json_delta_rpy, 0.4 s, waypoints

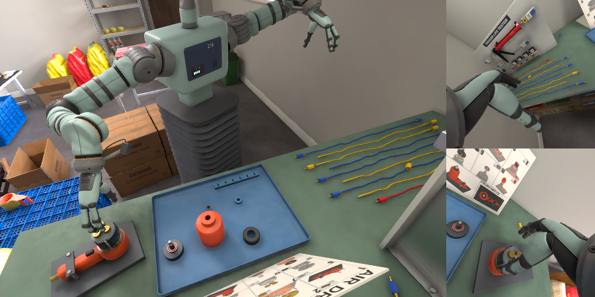R 394 -578 174, 1 1 -100, 70 -71 0, 71, tips 12 -2 105, 20 81 106, 5 81 106. L 455 233 362, 0 0 -100, -100 0 0, 81, tips 13 10 103, 18 -89 104, 3 -90 105. Base. Camera 845 -544 609, -61 47 -64, 67 73 -10

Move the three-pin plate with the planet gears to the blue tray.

{"right": {"position": {"x": -26.7, "y": -34.1, "z": -30.5}, "rotation": {"roll": -0.5, "pitch": 0.0, "yaw": -1.7}, "thumb": {"thumb_x": 0.1, "thumb_y": -0.7, "thumb_z": -0.1}, "index": {"index_x": 0.0, "index_y": 0.2, "index_z": 0.0}, "middle": {"middle_x": 0.0, "middle_y": 0.2, "middle_z": 0.0}}, "left": {"position": {"x": 0.3, "y": 0.3, "z": -0.1}, "rotation": {"roll": -0.1, "pitch": 0.1, "yaw": 0.0}}, "base": {"forward": 0.2, "left": 0.8, "turn_left": 0.0}}
